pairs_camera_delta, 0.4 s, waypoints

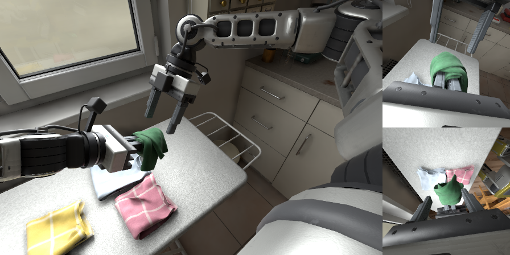R -77 -16 450, -38 87 31, 73 49 -48, 72. L -110 37 455, 60 -2 80, 72 46 -53, 8. Base. Head -37 43. Camera 1353, 0 -73 -68

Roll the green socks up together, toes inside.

R: position x=-14 y=-7 z=-25 rotation rx=-0.1 ry=+0.0 rz=-0.2 grip=-6 | L: position x=+0 y=+0 z=+0 rotation rx=+0.0 ry=+0.1 rz=+0.0 grip=+1 | base forward=+0 left=+0 turn_left=+0.0
